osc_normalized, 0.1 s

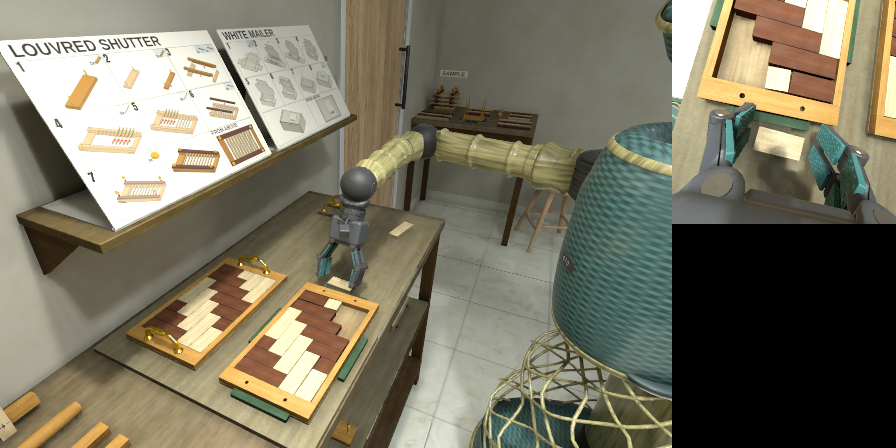R 710 -5 56, 15 34 -93, 92 -39 1, 79. Camera 617 797 634, 11 -87 -47, -99 -13 0

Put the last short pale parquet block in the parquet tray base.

[0.003, -0.002, -0.025, 0.001, 0.000, 0.007, -0.41]
